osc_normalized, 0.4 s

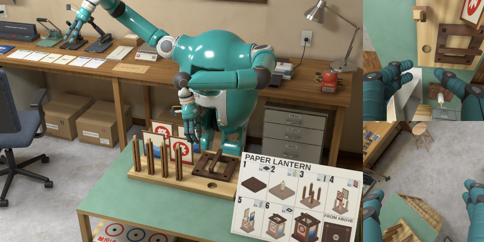R 405 -522 525, 59 -29 -75, -68 -68 -28, 126, tips 0 -75 146, 12 74 147, -12 74 147. L 523 110 241, 9 26 -96, -100 -2 -9, 34, tips 0 26 145, 12 -25 146, -12 -25 146. Base. Camera 1931 698 1221, -78 -36 -51, -40 91 -3

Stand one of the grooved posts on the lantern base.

[0.000, 0.000, 0.000, 0.000, 0.000, 0.000, -1.00, 0.000, 0.000, 0.000, 0.000, 0.000, 0.000, 0.000, 0.000, 0.000, 0.081, -0.411, 0.024, 0.192, 0.110, 0.032, 0.46, 0.000, 0.000, 0.000, 0.000, 0.000, 0.000, 0.000, 0.000, 0.000, 0.000, 0.000, 0.000]
